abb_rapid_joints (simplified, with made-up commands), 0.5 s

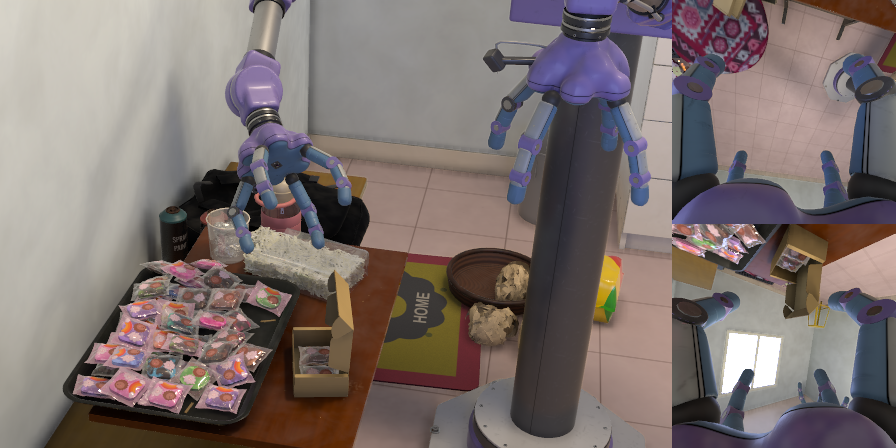R joints -25 70 100 -54 27 42, 573 -442 218, 72 49 -48, -23 83 51, 160, tips 0 -90 179, 90 0 179, 0 90 179, -90 0 179. L joints 79 -23 33 56 -148 142, 737 -26 461, 0 0 -100, -48 -87 0, 195, tips 0 110 179, 110 0 179, 0 -110 179, -110 0 179. Camera 2072 -15 1096, -85 -20 -49, -25 97 3
T_ROB_R: MoveAbsJ [-25.2,69.5,99.9,-54.4,26.8,41.7], v10, fine, tool0;
T_ROB_R: g_MoveTo 159.6;
T_ROB_R: Set_thumb [0.0,-89.6,179.2];
T_ROB_R: Set_index [89.6,0.0,179.3];
T_ROB_R: Set_middle [0.0,89.6,179.3];
T_ROB_R: Set_ring [-89.7,0.0,179.3];
T_ROB_L: MoveAbsJ [79.0,-23.1,33.1,55.7,-148.2,142.3], v10, fine, tool0;
T_ROB_L: g_MoveTo 195.4;
T_ROB_L: Set_thumb [0.0,109.8,178.8];
T_ROB_L: Set_index [109.9,0.0,178.8];
T_ROB_L: Set_middle [0.0,-109.9,178.8];
T_ROB_L: Set_ring [-109.9,0.0,178.8];

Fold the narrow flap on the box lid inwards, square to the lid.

T_ROB_R: MoveAbsJ [-28.6,57.3,107.4,-32.2,-0.6,17.8], v200, fine, tool0;
T_ROB_R: g_MoveTo 159.9;
T_ROB_R: Set_index [90.0,0.0,179.3];
T_ROB_R: Set_middle [0.0,90.0,179.3];
T_ROB_R: Set_ring [-90.0,0.0,179.3];
